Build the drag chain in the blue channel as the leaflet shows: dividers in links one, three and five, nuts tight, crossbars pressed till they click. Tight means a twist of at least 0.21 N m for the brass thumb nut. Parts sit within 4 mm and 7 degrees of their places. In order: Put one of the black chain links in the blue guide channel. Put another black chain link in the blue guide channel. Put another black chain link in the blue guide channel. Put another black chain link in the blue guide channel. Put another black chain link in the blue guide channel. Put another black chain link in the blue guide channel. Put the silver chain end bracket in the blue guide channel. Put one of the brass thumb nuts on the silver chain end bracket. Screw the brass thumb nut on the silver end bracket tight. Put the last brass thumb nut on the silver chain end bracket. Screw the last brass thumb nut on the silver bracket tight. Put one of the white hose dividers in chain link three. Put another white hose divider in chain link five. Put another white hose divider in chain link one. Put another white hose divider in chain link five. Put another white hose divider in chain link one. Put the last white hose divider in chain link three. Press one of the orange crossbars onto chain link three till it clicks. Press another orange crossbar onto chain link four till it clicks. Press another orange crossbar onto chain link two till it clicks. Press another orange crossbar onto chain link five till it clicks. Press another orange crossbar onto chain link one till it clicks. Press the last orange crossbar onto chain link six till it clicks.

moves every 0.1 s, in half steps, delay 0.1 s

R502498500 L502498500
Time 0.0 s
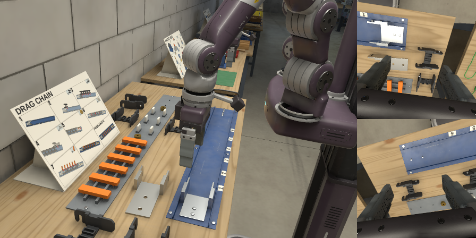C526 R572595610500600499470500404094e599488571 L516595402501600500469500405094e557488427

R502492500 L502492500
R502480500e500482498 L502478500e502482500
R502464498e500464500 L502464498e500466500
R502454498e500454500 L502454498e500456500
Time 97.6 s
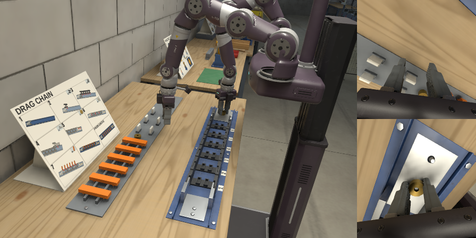C526 R571658604500600500598500520027e559532605 L498645544500600500513500401042e522522535

R502498500500612500500
R502498500500612500500
R502498500498614500500
R502498500498614500500
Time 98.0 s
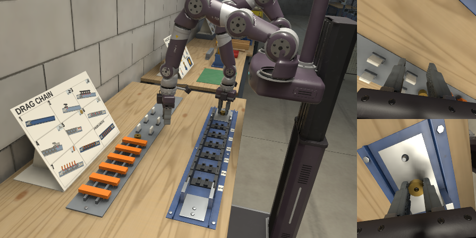C526 R571658604500600500581500441027e559532605 L498645544500600500513500401042e522522535

R502498500500612500500
R502498500500612500500
R502498500500612500500
R502496500498614500500
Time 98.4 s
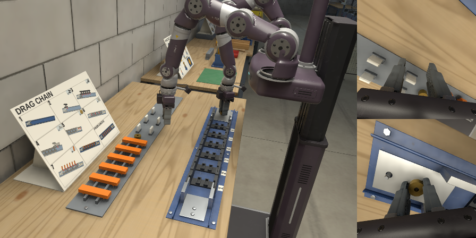C526 R571658604500600500511500401027e559532605 L498645544500600500513500401042e522522535

R502496500498588502500e508496501 Le498502500
R502496500500544502500
hold
hold
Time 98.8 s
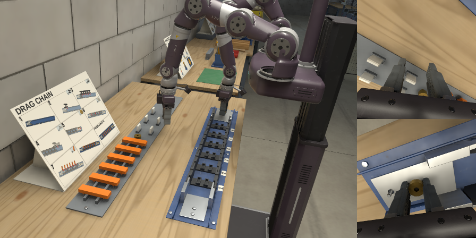C526 R571658604500600500461500408027e560532605 L498645544500600500513500401042e521522535

hold
R502496500500548500500
R502496500500596500500
R502496500498616500500
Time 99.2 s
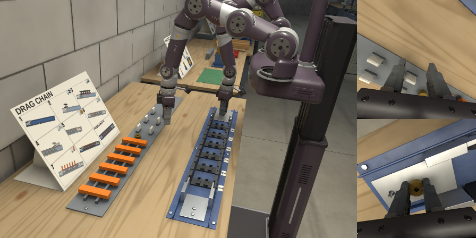C526 R571658604500600500441500420027e559532605 L498645544500600500513500401042e522522535

R502496500498618502500
R502496500500622502500
R502498500500614500500
R502498498500572500500
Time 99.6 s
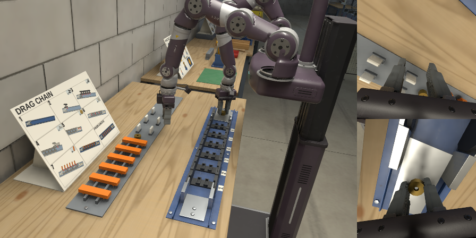C526 R571658604500600500400500491030e559532605 L498645544500600500513500401042e521522535

R502498500500530502500
R502498500
hold
R502498500500506500500
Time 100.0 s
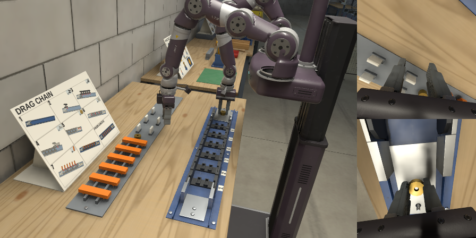C526 R571658604500600500401500514027e559532605 L498645544500600500513500401042e521522535

R502498500498546500500
R502498500498582500500
R502498500500566500500
hold
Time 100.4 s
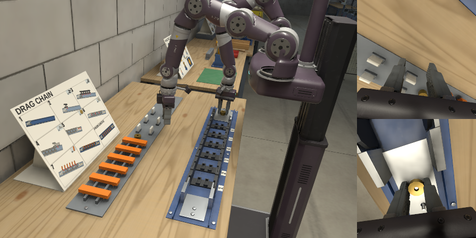C526 R571658604500600500412500548030e559532606 L498645544500600500513500401042e521522535

hold
R502498500500502502500
hold
hold
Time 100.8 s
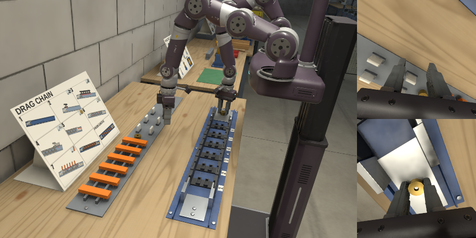C526 R571658604500600500415500553029e559532606 L498645544500600500513500401042e521522535

R502498500502500500515
hold
hold
hold
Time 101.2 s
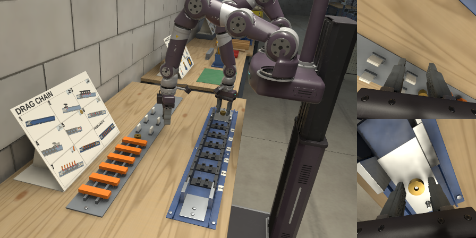C526 R571658604500600500415500553044e559532605 L498645544500600500513500401042e521522535

R500494498
R502466498
R498440500500494500500
R474448500500468500500
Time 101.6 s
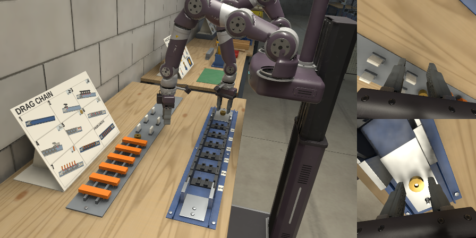C526 R571651604500600500414499551044e561525605 L498645544500600500513500401042e521522535

R448470502500438500500
R432484503500418500500
R425490504500408500500
R426494502502406498500e474496498
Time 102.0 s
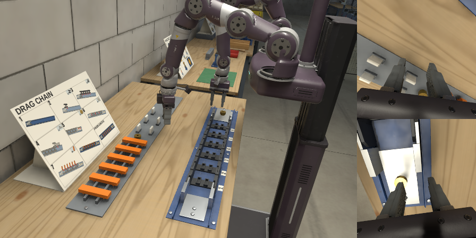C526 R558647604500600500400500499044e559520604 L498645544500600500513500401042e521522535

R428494502502406500500e454498498 Le500500500
R430494502500406500500e448498502 Le502502500
R430496502500404500500
R428496502502404500500e486506497 Le500500500
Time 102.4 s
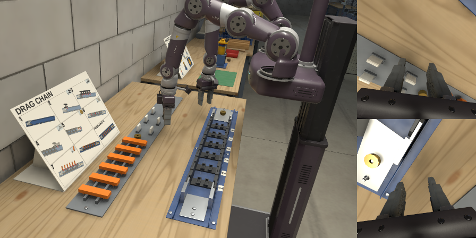C526 R542646605500600500425500434044e551520604 L498645544500600500513500401042e522522535

R428496502502408502500e492510495
R428492502500406502500e490512499 Le500502502
R430494502500406500500e484514503
R427494504500406500500e480516500
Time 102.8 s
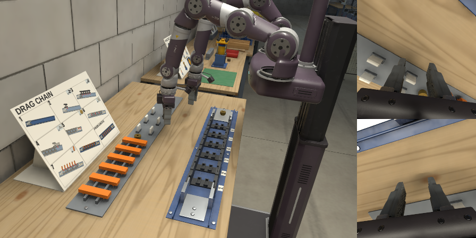C526 R526646605500600500484500401044e548522604 L498645544500600500513500401042e522522535

R425496504502404500500
R428494502502406502500
R430494502500406502500
R430494502500406500500
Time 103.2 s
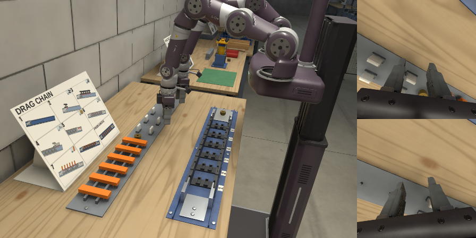C526 R510645606500600500552500414044e544527603 L498645544500600500513500401042e522522535

R430496502502408500500
R436496503502416502500
R446496502500428502500
R462496501500446502500
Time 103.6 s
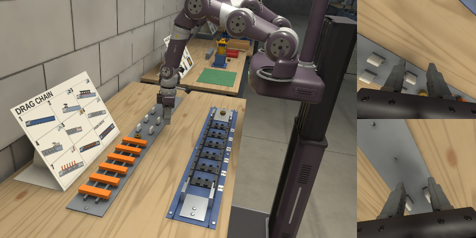C526 R496645606500600500592500460044e541534603 L498645544500600500513500401042e522522535

R478496500500466502500
R490496501500484502500
hold
hold
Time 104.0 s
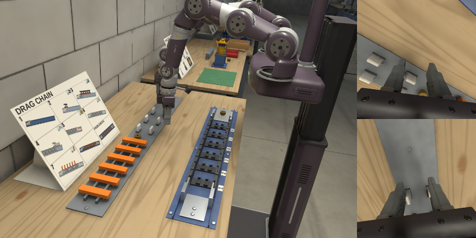C526 R493644606500600500597500476044e540536603 L498645544500600500513500401042e522522535

hold
B500503500
B500511500
B501522500
R501498492502500500500 B502533500
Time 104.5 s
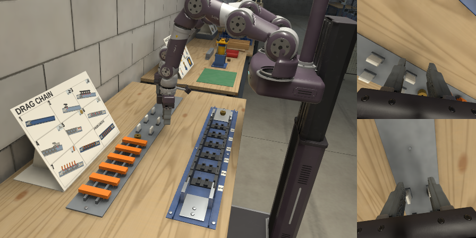C526 R492644604500600499597500475044e539536599 L498645542500600499513499401042e520522531

B502544500
B502553499
B502560499
B503564500
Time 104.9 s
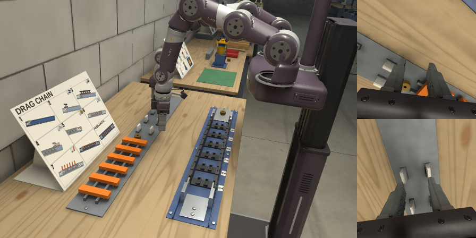C526 R486644585500600500597500475044e533536579 L491645522500600500512500401042e514522510

B503568500
B503567500
B503565500
B503561499
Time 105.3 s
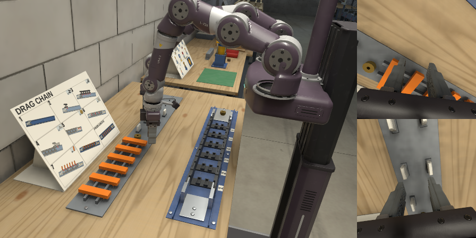C526 R477644558500600500597500475044e524536552 L483645495500600500512500401042e505522483

B502554499
B501546500
B501536500
B501525500
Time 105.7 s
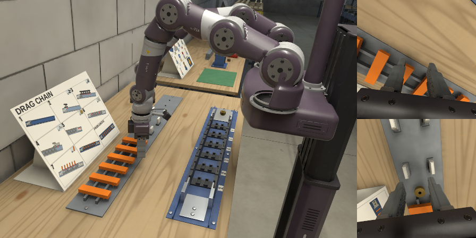C526 R471644537500600501597500475044e518536533 L476645474500600500512500401042e500522464

B501513500
hold
hold
hold
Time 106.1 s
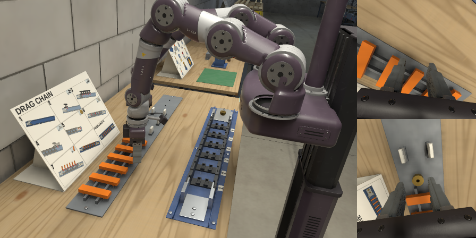C526 R470644532500600500597500475044e517536529 L475645470500600500512500401042e498522461

hold
hold
hold
hold
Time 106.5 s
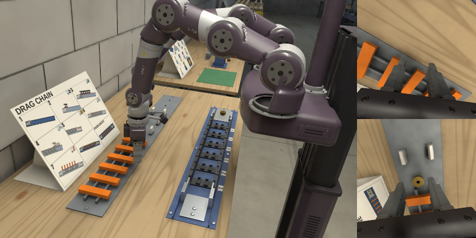C526 R470644532500600500597500475044e517536529 L475645470500600500512500401042e498522461

hold
R499502486
R496510474500498500500
R498532478
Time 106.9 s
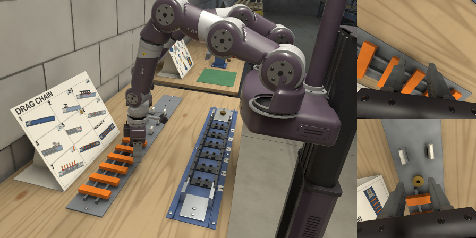C526 R469645531500600500597500475044e517537528 L475645470500600500512500401042e498522461

R501554492
R502564498
R502560500
R502536500
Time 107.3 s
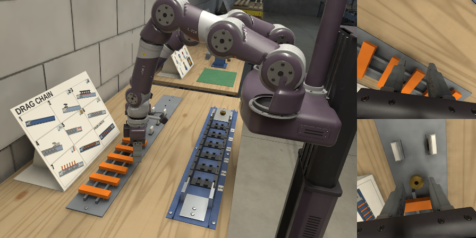C526 R469656529500600500597500476044e516549527 L475645470500600500512500401042e498522461

R502512500
hold
hold
R502498500500500500460
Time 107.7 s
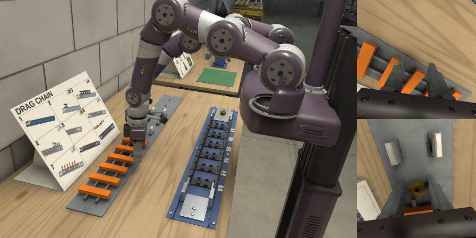C526 R469660529500600500597500476044e516551527 L475645470500600500512500401042e498522461

R502498500500500500460
R502498500500500500470
hold
R502492500
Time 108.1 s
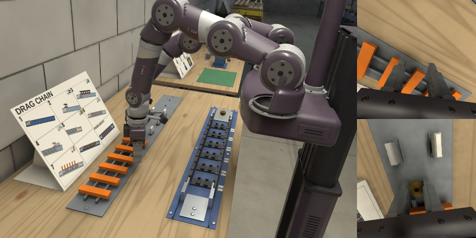C526 R469660529500600500597500476027e516551527 L475645470500600500512500401042e498522461

R502484500
R510466505
R521446514
R542440531
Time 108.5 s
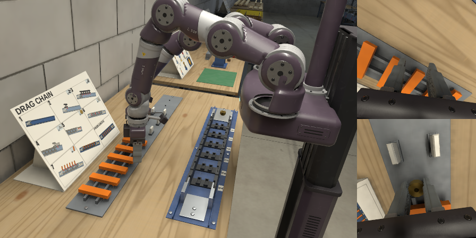C526 R470655530499600500597501476027e517543528 L475645470500600500512500401042e498522461

R568456554500498500500
R585474569
R590488573500498498500
R592496576
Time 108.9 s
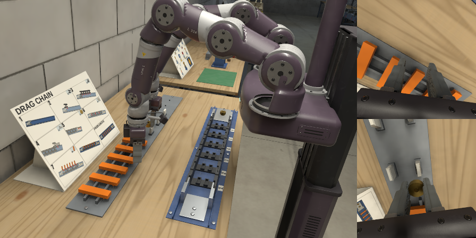C526 R484647541498600500597501477027e522529537 L475645470500600500512500401042e498522461

R594500576500498498500
R594498576502496498500
R592498574
R592498574
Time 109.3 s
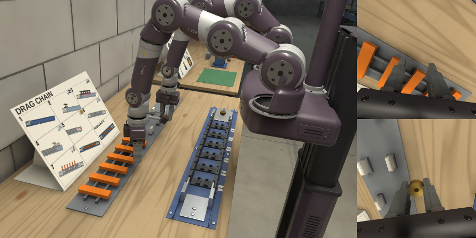C526 R503647557499600500598501479027e529524550 L475645470500600500512500401042e498522461

R594500574500498498500
R594500574
R594498576502498500500
R592498574502498500500
